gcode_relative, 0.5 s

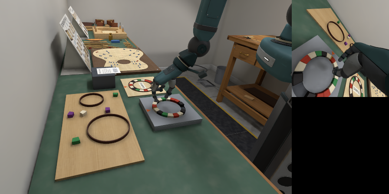R 483 159 73, 9 -15 -98, 84 55 -1, 18, tips 15 24 124, 15 70 125, 7 43 74. Base. Camera 376 767 429, 23 -83 -51, -95 -31 6

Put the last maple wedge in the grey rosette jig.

G91 G1 X129.7 Y73.6 Z0.0 A3.3 B1.7 C-2.5 S17.7
